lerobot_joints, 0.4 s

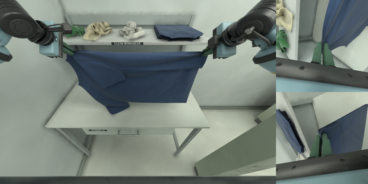R joints 102 53 -59 104 -120 86 -46, 595 -313 1236, 73 -2 -68, -68 0 -73, 5. L joints 117 56 -79 103 67 -76 -42, 597 310 1240, 73 -1 -68, -68 0 -73, 5. Torso joints 486. Base. Head 0 43. Camera 137 0 1414, 73 0 -68, 0 -100 0
{"right_j1.pos": 102.0, "right_j2.pos": 52.8, "right_j3.pos": -59.1, "right_j4.pos": 103.5, "right_j5.pos": -120.4, "right_j6.pos": 86.3, "right_j7.pos": -46.4, "right_grip.pos": 5, "left_j1.pos": 117.3, "left_j2.pos": 56.1, "left_j3.pos": -79.3, "left_j4.pos": 102.9, "left_j5.pos": 67.3, "left_j6.pos": -76.2, "left_j7.pos": -42.2, "left_grip.pos": 5, "t1.pos": 486.1, "forward.pos": 0.0, "left.pos": 0.0, "turn_left.pos": 0.0, "pan.pos": -0.1, "tilt.pos": 43.0}

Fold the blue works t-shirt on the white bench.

{"right_j1.pos": 98.8, "right_j2.pos": 50.7, "right_j3.pos": -60.7, "right_j4.pos": 98.7, "right_j5.pos": -124.2, "right_j6.pos": 80.7, "right_j7.pos": -47.8, "right_grip.pos": 3, "left_j1.pos": 113.4, "left_j2.pos": 53.8, "left_j3.pos": -80.8, "left_j4.pos": 98.8, "left_j5.pos": 62.9, "left_j6.pos": -71.0, "left_j7.pos": -42.5, "left_grip.pos": 0, "t1.pos": 486.4, "forward.pos": 0.0, "left.pos": 0.2, "turn_left.pos": 0.0, "pan.pos": -0.1, "tilt.pos": 43.0}
